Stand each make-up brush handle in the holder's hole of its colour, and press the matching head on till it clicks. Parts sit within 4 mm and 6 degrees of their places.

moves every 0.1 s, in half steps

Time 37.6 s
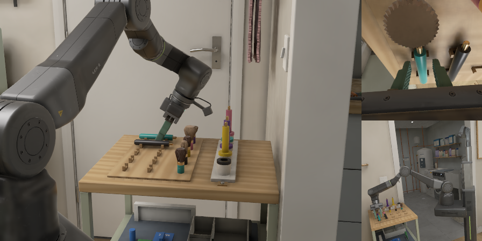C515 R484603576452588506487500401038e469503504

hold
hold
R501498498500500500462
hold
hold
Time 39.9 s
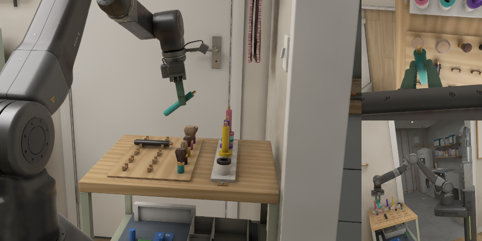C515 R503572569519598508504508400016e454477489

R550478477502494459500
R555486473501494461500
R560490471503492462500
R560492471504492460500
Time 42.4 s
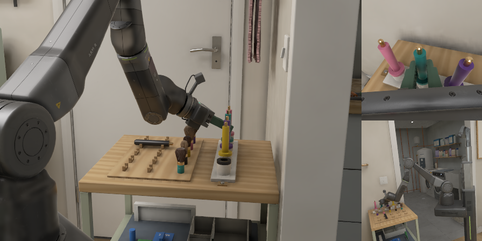C515 R536588554585548521524500403016e468485492

hold
hold
hold
hold
hold
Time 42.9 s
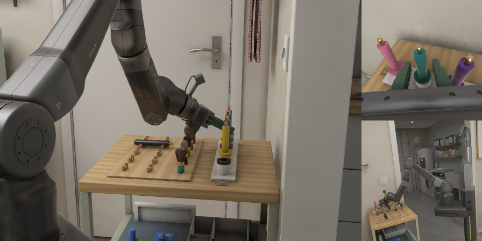C515 R536588554585548521524499403038e468486493

hold
R484490495501500503500
R468480492501502510500
R451472488499504521500
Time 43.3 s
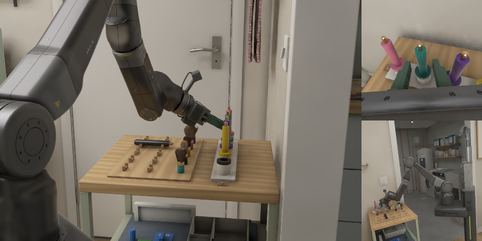C515 R532586553583552520523501403038e466483491

R445470490498506529500
R451478496499508537500
R462488500497508538500
R470492503497508538500
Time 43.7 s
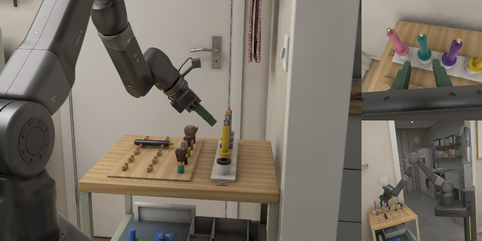C515 R522582553567572515517504402038e458475486

R470492503499508539500
R468492502499508539500
R468492502499508539500
R467494503496508540500
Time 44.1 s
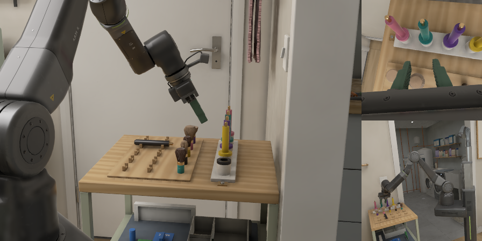C515 R516580554545589512510508401038e455472484

R467494503496508540500
R465496504499508539500
R465498504499508539500
R465502504499506539500
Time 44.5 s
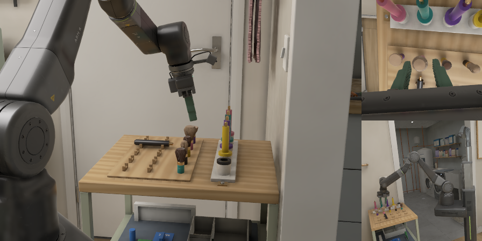C515 R509580556518598508502508400038e457472484

R465506504498506541500
R465508504498508541500
R466506505497508538500
R465506504497508538500
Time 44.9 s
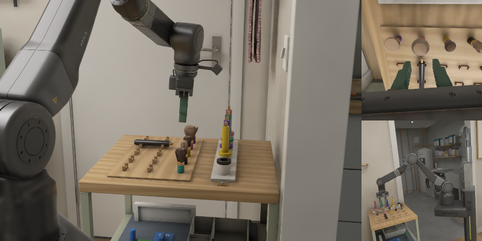C515 R501582557490599507495506400038e461476486

R465506504499508539500
R466506505499508539500
R466504505499506539500
R469502504499506537500
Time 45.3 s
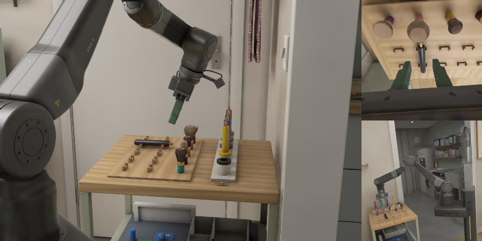C515 R495583559466594507489503401038e467481489

R472502504499506532500
R480502502500504523500
R488500500501502514500
hold
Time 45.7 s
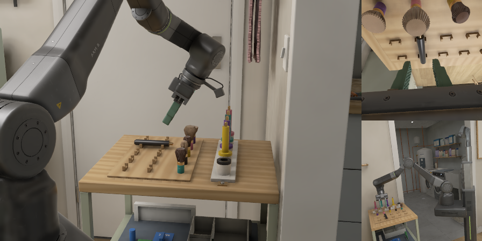C515 R490584560450586508486501401038e471485491

hold
hold
R494514499
R484532499
R471556501
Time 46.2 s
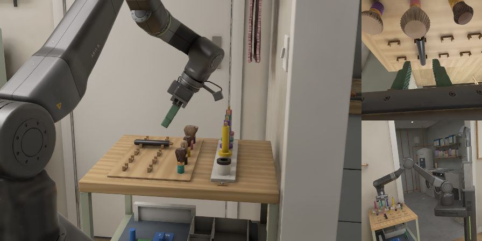C515 R489587560450586508486500401038e471486492

R465570504
R470564503500500500500
R478546501
R484526499
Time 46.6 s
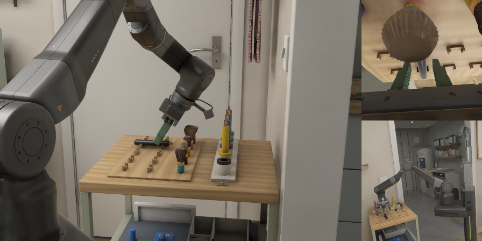C515 R483600561450586507486500401038e470491496

R488516500
R494508499
R499502497
hold
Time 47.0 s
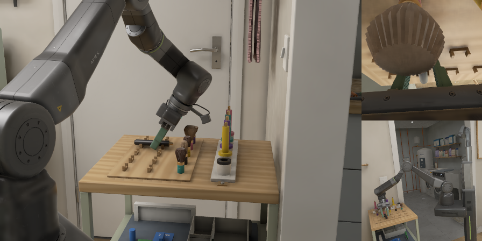C515 R481603561450586508486500401038e469492497

R501496498500500500462
hold
R499498497
hold
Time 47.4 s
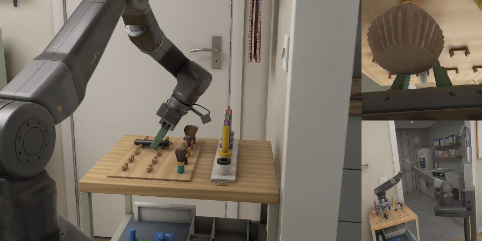C515 R481603561450586507486500401032e469492497

hold
hold
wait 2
R499480497
R502462497499500497500
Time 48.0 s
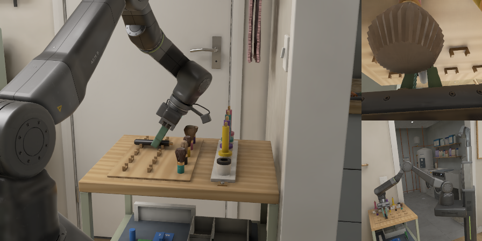C515 R481602561449586507486500401016e469491497

R511444486498500487500
R521438473497500475500
R530436467495500466500
R534442464495498462500
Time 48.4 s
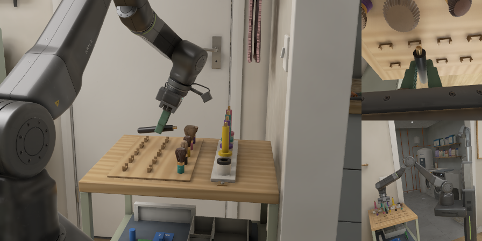C515 R485589557464593506485500401016e464481490

R534446464495498462500
R535444463494500461500
R536446461495500459500
R537450459496498460500
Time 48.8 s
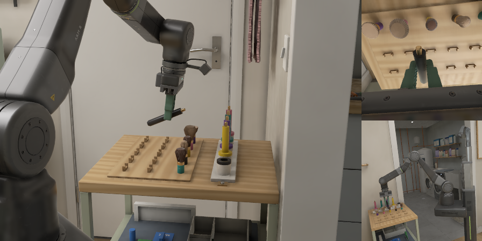C515 R492579550488599502486500401016e456470481

R539460456495498462500
R541468452494498461500
R543476449495500459500
R548482445496500460500
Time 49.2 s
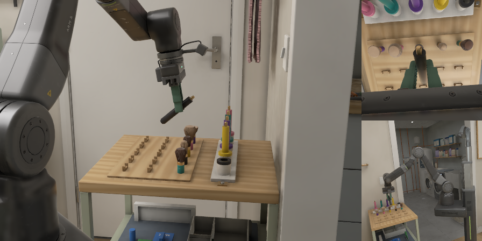C515 R502571540520598498487501401016e451463473

R550490442495500462500
R551494440494500461500
R548494441495498459500
R548494441495498459500
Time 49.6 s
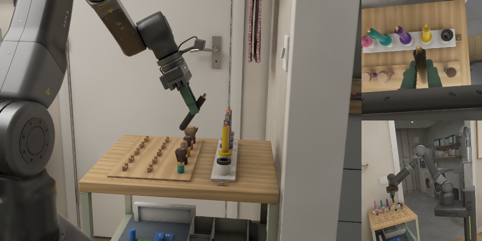C515 R511570529544590495488501401016e450460469

R549494439495500462500
R550494442495500462500
R546500444495498459500
R541510448495498459500
